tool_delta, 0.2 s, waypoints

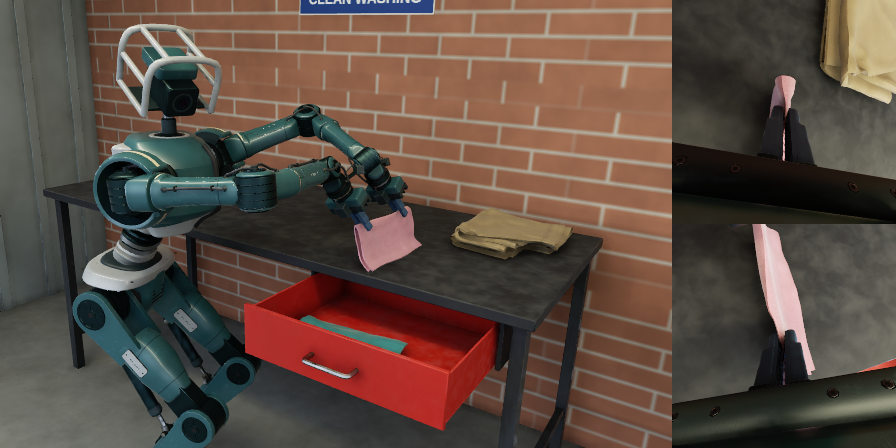R 95 470 1550, 54 79 30, 74 -28 -61, 4. L 207 469 1692, 54 79 29, 74 -28 -61, 4. Base. Camera 1377, 1 29 96, 100 -3 0

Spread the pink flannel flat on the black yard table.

R497478504495500496496 L496478504495500496496 B500500500
